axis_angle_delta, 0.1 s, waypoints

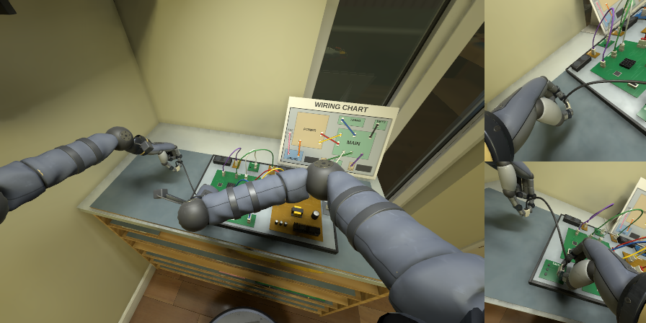R 481 93 70, 19 26 -95, 90 -44 6, 3, tips 15 33 123, 16 59 125, 7 45 63, -10 43 56, -22 42 51. L 647 195 95, -16 -21 -97, -78 62 0, 4, tips 15 -34 124, 16 -61 125, 7 -45 63, -10 -42 56, -22 -41 51. Base. Camera 129 -9 625, 70 -8 -71, -11 -99 0

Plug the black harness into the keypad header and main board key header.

right position: 0.1 0.0 -0.9; rotation: 0.21 0.98 0.00 3.3; gripper: 0.0; thumb: 0.5 3.4 -1.6; index: 0.7 -3.2 -1.8; middle: 0.0 0.0 0.0; ring: 0.0 -0.2 0.1; little: 0.1 -0.1 0.0
left position: 0.1 0.1 0.0; rotation: -0.34 0.94 0.08 0.1; gripper: 0.0; thumb: 0.1 -1.1 -0.4; index: 0.2 1.0 -0.3; ring: 0.0 0.1 0.0; little: 0.0 0.0 0.0
base: 0.0 0.0 0.0
